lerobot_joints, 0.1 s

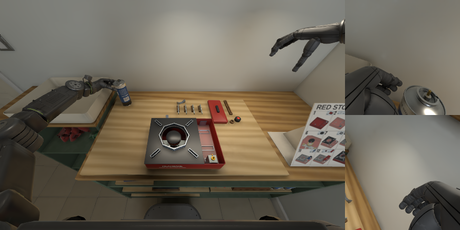R joints 109 77 -77 94 108 -67 -12, 523 -359 407, 26 16 -95, 81 50 30, 71, tips 6 -12 102, 17 71 105, 3 73 105, -11 77 102, -23 76 91. L joints 73 50 -79 52 138 -27 9, 724 345 171, 35 -79 -50, -92 -40 0, 81, tips 13 10 103, 18 -89 104, 3 -89 105, -10 -90 102, -24 -88 86. Torso joints 747. Base. Head 0 48. Camera 133 0 565, 67 0 -74, 0 -100 0
{"right_j1.pos": 109.1, "right_j2.pos": 77.2, "right_j3.pos": -77.2, "right_j4.pos": 94.2, "right_j5.pos": 108.4, "right_j6.pos": -67.0, "right_j7.pos": -11.6, "right_grip.pos": 89, "right_thumb_x.pos": 6.0, "right_thumb_y.pos": -11.8, "right_thumb_z.pos": 102.0, "right_index_x.pos": 17.0, "right_index_y.pos": 71.0, "right_index_z.pos": 105.3, "right_middle_x.pos": 3.3, "right_middle_y.pos": 73.4, "right_middle_z.pos": 105.1, "right_ring_x.pos": -10.5, "right_ring_y.pos": 77.0, "right_ring_z.pos": 102.5, "right_little_x.pos": -23.0, "right_little_y.pos": 75.7, "right_little_z.pos": 91.5, "left_j1.pos": 72.9, "left_j2.pos": 50.1, "left_j3.pos": -79.2, "left_j4.pos": 51.7, "left_j5.pos": 137.9, "left_j6.pos": -27.4, "left_j7.pos": 8.7, "left_grip.pos": 100, "left_thumb_x.pos": 12.9, "left_thumb_y.pos": 10.3, "left_thumb_z.pos": 103.3, "left_index_x.pos": 17.5, "left_index_y.pos": -89.2, "left_index_z.pos": 104.2, "left_middle_x.pos": 3.3, "left_middle_y.pos": -89.4, "left_middle_z.pos": 105.3, "left_ring_x.pos": -10.5, "left_ring_y.pos": -89.9, "left_ring_z.pos": 102.2, "left_little_x.pos": -23.9, "left_little_y.pos": -87.7, "left_little_z.pos": 85.9, "t1.pos": 746.8, "forward.pos": 0.0, "left.pos": 0.0, "turn_left.pos": 0.0, "pan.pos": 0.0, "tilt.pos": 47.9}

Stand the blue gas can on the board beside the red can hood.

{"right_j1.pos": 109.1, "right_j2.pos": 77.2, "right_j3.pos": -77.2, "right_j4.pos": 94.3, "right_j5.pos": 108.4, "right_j6.pos": -67.0, "right_j7.pos": -11.6, "right_grip.pos": 88, "right_thumb_x.pos": 6.1, "right_thumb_y.pos": -11.9, "right_thumb_z.pos": 102.0, "right_index_x.pos": 17.1, "right_index_y.pos": 71.2, "right_index_z.pos": 105.1, "right_middle_x.pos": 3.3, "right_middle_y.pos": 73.6, "right_middle_z.pos": 105.1, "right_ring_x.pos": -10.6, "right_ring_y.pos": 76.9, "right_ring_z.pos": 102.5, "right_little_x.pos": -22.6, "right_little_y.pos": 75.2, "right_little_z.pos": 91.8, "left_j1.pos": 72.0, "left_j2.pos": 47.7, "left_j3.pos": -79.2, "left_j4.pos": 50.7, "left_j5.pos": 137.3, "left_j6.pos": -25.7, "left_j7.pos": 8.9, "left_grip.pos": 100, "left_thumb_x.pos": 13.1, "left_thumb_y.pos": 10.4, "left_thumb_z.pos": 103.1, "left_index_x.pos": 17.2, "left_index_y.pos": -88.8, "left_index_z.pos": 104.4, "left_middle_x.pos": 3.0, "left_middle_y.pos": -89.6, "left_middle_z.pos": 105.8, "left_ring_x.pos": -10.3, "left_ring_y.pos": -89.6, "left_ring_z.pos": 101.8, "left_little_x.pos": -23.8, "left_little_y.pos": -87.8, "left_little_z.pos": 86.0, "t1.pos": 746.8, "forward.pos": 0.0, "left.pos": 0.0, "turn_left.pos": 0.0, "pan.pos": -0.1, "tilt.pos": 47.9}
